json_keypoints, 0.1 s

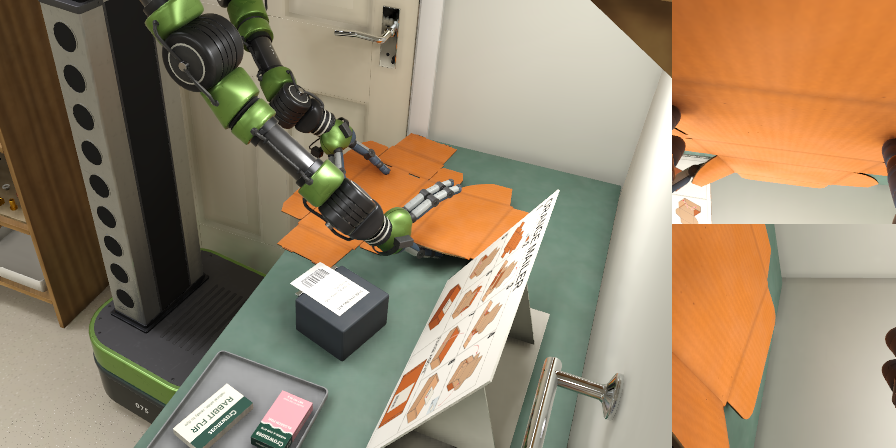R 682 16 85, 49 86 -16, 0 18 98, 126, tips 0 -75 146, 12 74 147, -12 74 147. L 450 130 19, 72 -12 -68, 12 99 -5, 126, tips 0 76 145, 12 -75 146, -12 -74 147. Base. Camera 1040 -989 908, -40 67 -62, 85 52 2
{"right": {"points": [623.6, -87.4, 103.6, 682.0, 2.8, 13.1, 682.2, 28.6, 156.9], "thumb": [0.0, -75.1, 145.6], "index": [11.5, 73.7, 146.7], "middle": [-11.5, 73.7, 146.7]}, "left": {"points": [363.6, 144.7, 101.3, 458.5, 202.6, 15.4, 441.4, 57.7, 23.1], "thumb": [0.0, 75.7, 145.3], "index": [11.5, -74.6, 146.2], "middle": [-11.5, -74.1, 146.5]}, "base": [0.0, 0.0, 0.000]}

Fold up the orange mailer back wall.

{"right": {"points": [624.3, -86.2, 108.3, 681.5, 6.0, 19.2, 681.9, 29.4, 163.5], "thumb": [0.0, -75.6, 145.6], "index": [11.5, 73.6, 146.8], "middle": [-11.5, 73.6, 146.8]}, "left": {"points": [364.2, 146.6, 93.1, 458.3, 198.2, 5.8, 440.0, 61.9, 14.2], "thumb": [0.0, 66.2, 148.5], "index": [11.5, -71.2, 147.5]}}
